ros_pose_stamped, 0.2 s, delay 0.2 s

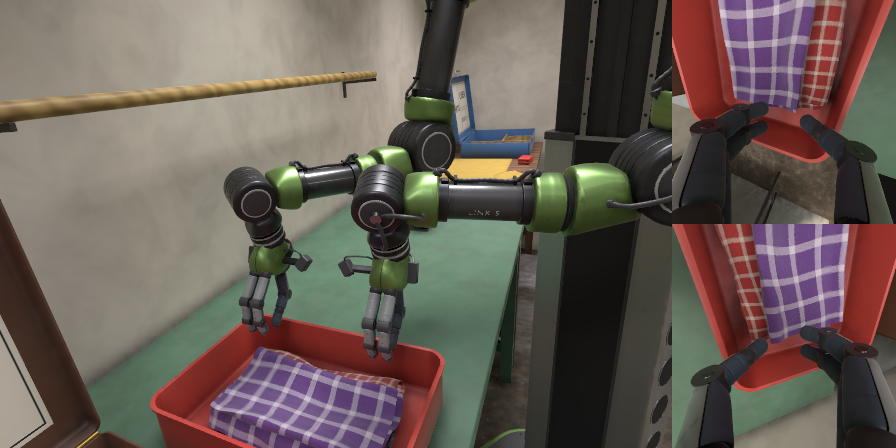R 520 -251 122, 29 19 -94, 78 52 35, 35, tips 0 -27 145, 12 26 146, -12 25 146. L 397 -63 123, 29 19 -94, -78 -51 -35, 35, tips 0 27 145, 12 -25 146, -12 -25 146. Base. Camera 711 384 521, -46 -83 -33, -85 51 -10
right_pose: {position: {x: 0.5203, y: -0.2508, z: 0.1217}, orientation: {x: 0.466, y: 0.867, z: 0.156, w: 0.084}}
right_gripper: {position: 0.0351}
right_thumb: {thumb_x: 0.0000, thumb_y: -0.0267, thumb_z: 0.1454}
right_index: {index_x: 0.0115, index_y: 0.0256, index_z: 0.1464}
right_middle: {middle_x: -0.0115, middle_y: 0.0254, middle_z: 0.1463}
left_pose: {position: {x: 0.3966, y: -0.0634, z: 0.1228}, orientation: {x: -0.866, y: 0.468, z: -0.084, w: 0.154}}
left_gripper: {position: 0.0346}
left_thumb: {thumb_x: 0.0000, thumb_y: 0.0265, thumb_z: 0.1454}
left_index: {index_x: 0.0115, index_y: -0.0252, index_z: 0.1463}
left_middle: {middle_x: -0.0115, middle_y: -0.0252, middle_z: 0.1465}
base: {forward: 0.0000, left: 0.0000, turn_left: 0.000}

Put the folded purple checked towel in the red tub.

right_pose: {position: {x: 0.5213, y: -0.2504, z: 0.1444}, orientation: {x: 0.460, y: 0.855, z: 0.209, w: 0.115}}
right_thumb: {thumb_x: 0.0000, thumb_y: -0.0269, thumb_z: 0.1455}
right_index: {index_x: 0.0115, index_y: 0.0259, index_z: 0.1462}
right_middle: {middle_x: -0.0115, middle_y: 0.0255, middle_z: 0.1461}
left_pose: {position: {x: 0.3976, y: -0.0627, z: 0.1443}, orientation: {x: -0.855, y: 0.462, z: -0.115, w: 0.206}}
left_gripper: {position: 0.0348}
left_thumb: {thumb_x: 0.0000, thumb_y: 0.0264, thumb_z: 0.1455}
left_index: {index_x: 0.0115, index_y: -0.0249, index_z: 0.1462}
left_middle: {middle_x: -0.0115, middle_y: -0.0257, middle_z: 0.1470}
base: {forward: 0.0000, left: 0.0001, turn_left: 0.000}
